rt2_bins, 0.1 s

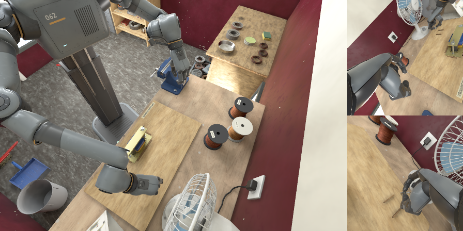R 735 -179 66, 2 1 -100, 77 64 2, 0, tips 17 33 107, 25 56 109, 6 45 63, -14 43 57. L 507 207 230, 0 0 -100, -97 26 0, 9, tips 17 -28 108, 26 -65 109, 6 -43 74, -13 -40 67. Camera 840 -206 790, -32 40 -86, 72 69 5

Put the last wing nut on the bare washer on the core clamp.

0 116 129 142 128 128 126 255 128 128 128 128 128 128 128 128 128 128 128 128 128 128 128 128 128 128 230 128 128 128 128 128 128 128 128 128 128 128 128
